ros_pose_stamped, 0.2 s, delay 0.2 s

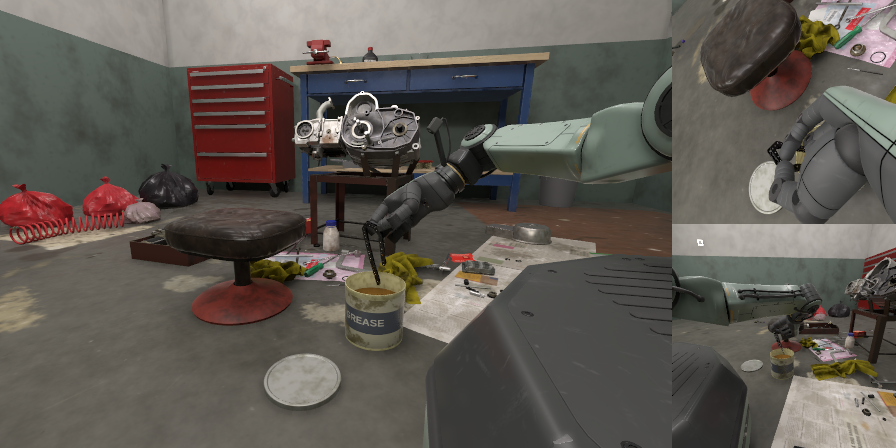R 380 367 231, -76 45 -47, 65 60 -47, 0, tips 22 45 128, 26 65 130, 8 54 75, -13 52 68. Camera -202 313 380, 95 21 -22, 22 -98 0
pose: {position: {x: 0.3805, y: 0.3671, z: 0.2312}, orientation: {x: -0.448, y: -0.731, z: 0.006, w: 0.514}}
gripper: {position: 0.0000}
thumb: {thumb_x: 0.0223, thumb_y: 0.0451, thumb_z: 0.1277}
index: {index_x: 0.0258, index_y: 0.0652, index_z: 0.1305}
middle: {middle_x: 0.0084, middle_y: 0.0541, middle_z: 0.0755}
ring: {ring_x: -0.0133, ring_y: 0.0520, ring_z: 0.0676}

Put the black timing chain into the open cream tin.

pose: {position: {x: 0.3935, y: 0.3709, z: 0.1912}, orientation: {x: -0.448, y: -0.732, z: 0.005, w: 0.513}}
gripper: {position: 0.0003}
thumb: {thumb_x: 0.0231, thumb_y: 0.0510, thumb_z: 0.1247}
index: {index_x: 0.0266, index_y: 0.0588, index_z: 0.1267}
middle: {middle_x: 0.0084, middle_y: 0.0541, middle_z: 0.0754}
